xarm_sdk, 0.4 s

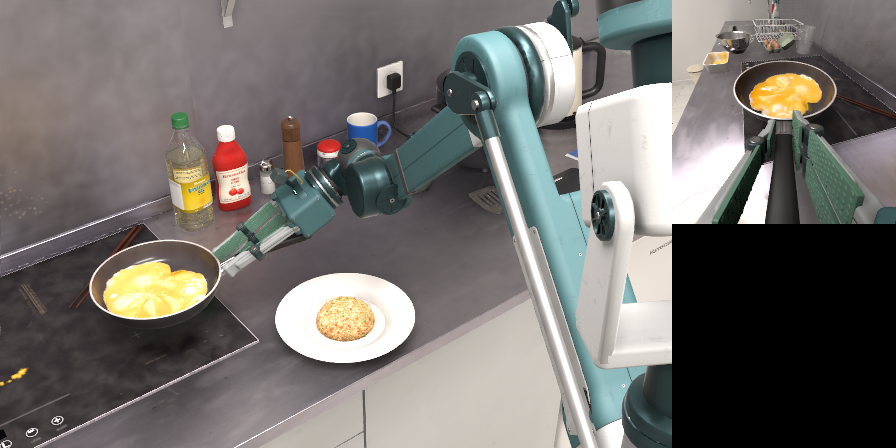R 989 9 135, 24 82 -52, 96 -28 0, 27. Camera -216 584 1081, 69 -47 -55, -58 -81 -4
arm.set_servo_cartesian([988.8, 9.0, 134.7, 179.9, -58.7, 73.9])
arm.set_gripper_position(141)

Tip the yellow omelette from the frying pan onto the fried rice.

arm.set_servo_cartesian([941.8, -75.7, 148.0, 179.8, -56.8, 73.7])
arm.set_gripper_position(0)
